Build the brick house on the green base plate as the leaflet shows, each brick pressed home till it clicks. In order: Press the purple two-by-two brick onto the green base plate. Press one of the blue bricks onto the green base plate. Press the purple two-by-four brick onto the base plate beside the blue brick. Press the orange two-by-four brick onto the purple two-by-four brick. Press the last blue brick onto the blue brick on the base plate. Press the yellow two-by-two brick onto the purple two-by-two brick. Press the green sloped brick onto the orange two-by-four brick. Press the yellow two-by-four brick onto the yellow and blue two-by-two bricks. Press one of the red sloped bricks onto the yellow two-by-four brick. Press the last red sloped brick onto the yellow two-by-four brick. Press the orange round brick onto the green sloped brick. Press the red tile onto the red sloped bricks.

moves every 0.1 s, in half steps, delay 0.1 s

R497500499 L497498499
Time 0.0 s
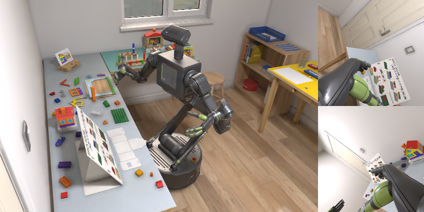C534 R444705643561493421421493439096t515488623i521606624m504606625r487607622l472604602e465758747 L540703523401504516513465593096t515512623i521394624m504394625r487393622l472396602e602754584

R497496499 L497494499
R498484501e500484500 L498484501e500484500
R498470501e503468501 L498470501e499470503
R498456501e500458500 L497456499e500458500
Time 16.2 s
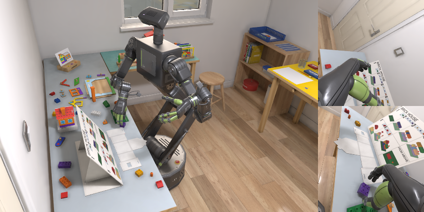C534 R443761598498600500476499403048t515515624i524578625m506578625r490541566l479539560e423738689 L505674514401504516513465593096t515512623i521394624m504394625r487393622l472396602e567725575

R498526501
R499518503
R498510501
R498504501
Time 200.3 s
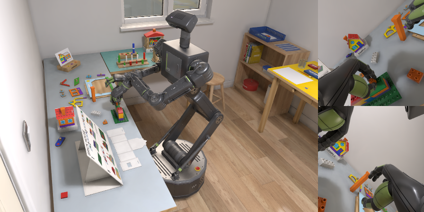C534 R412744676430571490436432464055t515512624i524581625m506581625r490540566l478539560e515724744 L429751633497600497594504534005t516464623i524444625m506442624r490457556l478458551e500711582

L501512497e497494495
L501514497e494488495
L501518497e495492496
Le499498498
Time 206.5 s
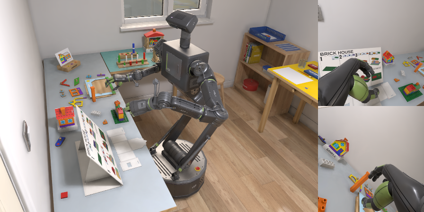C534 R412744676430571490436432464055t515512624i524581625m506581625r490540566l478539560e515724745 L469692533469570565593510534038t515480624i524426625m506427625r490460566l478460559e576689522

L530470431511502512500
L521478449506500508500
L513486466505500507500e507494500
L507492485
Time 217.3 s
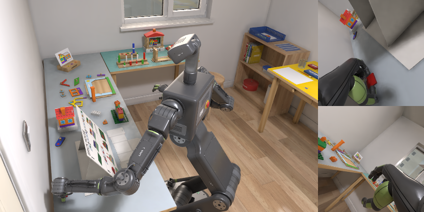C534 R499743657457571556437432537055t515512624i524581625m506581625r490540566l478539560e609724603 L386772457483599496530501405017t516476606i517431607m506457575r490460566l479460559e469706427

Lt501497500i500504501
Lt500500499i500501500m500500499r500500499
Lt500498499i500502499m500500497r500500497l500500498
Lt500497499i500503499
Lt501496499i501504499m500500497r500500497l500500497
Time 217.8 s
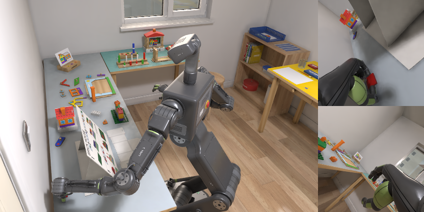C534 R499743657457571556437432537055t515512624i524581625m506581625r490540566l478539560e609724603 L386772457484599496530501405016t517476606i517433607m506457573r490460565l479460559e469706427

Li501505499m500500497r500500497
Lm500500497r500500497l501499498
Lt500497499m500500497r500500497l501499498
hold
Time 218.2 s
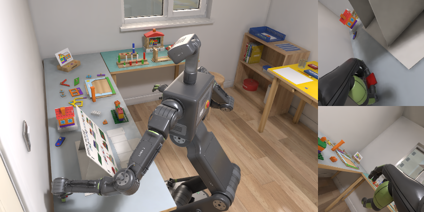C534 R499743657457571556437432537055t515512624i524581625m506581625r490540566l478539560e609724603 L386772457483599496530501405015t517475606i518432607m506456569r490460561l479460555e469705427

Lm500500497r500499497l500500498
L503498501
L503494501m500500497l500500498
L501486502
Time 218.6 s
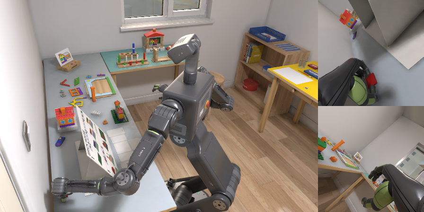C534 R499743657457571556437432537055t515512624i524581625m506581625r490540566l478539560e609724603 L386772457484599495530500405015t517475607i518432607m506456566r491460558l479459553e469705427

L503480501m500499498r499499499l500499499
L520476494506502501500t499498499i500503499
L541472489513506505500t499499499m500499501r499499500l500500501
L560470485518510509500m500500503r500499502l500501502e564496465
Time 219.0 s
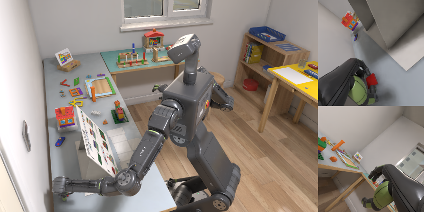C534 R498744657457571556437432537055t515512624i524581625m506581625r490540566l478539560e609724603 L389768456483599498529503404015t517475607i517433608m506456563r490459557l478459552e471703424

L572470481520514511500t500499499e578512472
L584472478524516513500t500498499
L596468477527516515500i501504499
L603466480529518517500t500497499r500500499
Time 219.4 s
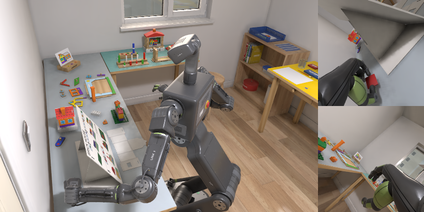C534 R499743657457571556437432537055t515512624i524581625m506581625r490540566l478539560e609724603 L408761452474594519516524404015t517475607i517433608m506456566r490458559l478460554e493706417

L606464485527518518500i501505498m500500499l501499499
L605464493527518518500m500500498r500499498l500499498e597520510
L604462503526518516500t500495498i500506498m500500497e592512514
L599460516523518516500r500499498e583510518
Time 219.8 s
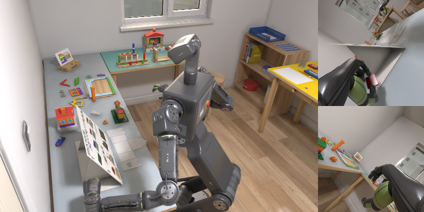C534 R499743657457571556437432537055t515512624i524581625m506581625r490540566l478539560e609724603 L430752450465584541499543410015t517475607i517433608m506456564r490457557l478459552e515710419

L593458533520518515500e579510523
L580460552518516512500
L564462570514516510500e553528538
L545466583509514506500e536532538
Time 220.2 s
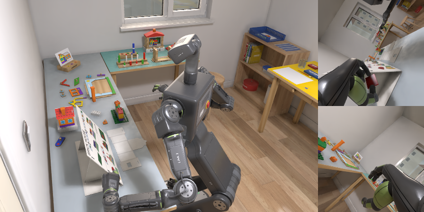C534 R499743657457571556437432537055t515512624i524581625m506581625r490540566l478539560e609724603 L448743460463575555484553417015t517475607i517433608m506456563r490457556l478459551e530713425

L526472589507512503500e520522525
L510478595504510499500e505514514
L499482603502508496500i501506498e489514508
L489486607501506494500t500496499i501505498e475516503
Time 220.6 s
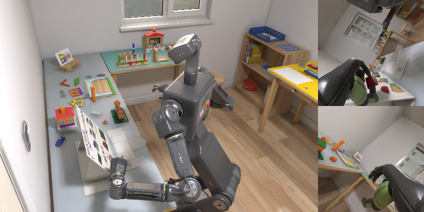C534 R499743657457571556437432537055t515512624i524581625m506581625r490540566l478539560e609724603 L451739478466573560478555420015t517475607i517433608m506456563r490457556l478459551e532716428

L483490609498504494500t500496498i501506497m500500501r500500501e459516497
L478494608496502491500t500495498
L473496609496500491500m500499500r499500500
L469496609493500490500
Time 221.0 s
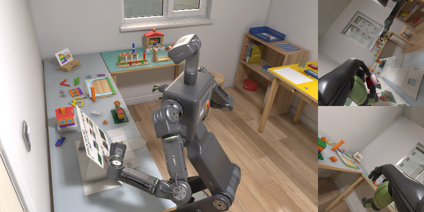C534 R499743657457571556437432538055t515512624i524581625m506581625r490540566l478539560e609724603 L448737505473576558479555419015t517475607i517433608m506455564r490457557l478459552e519721428

L469498609493498490500r500500499
L469500609492496489500
L470502611490494490500
L470502611488494489500
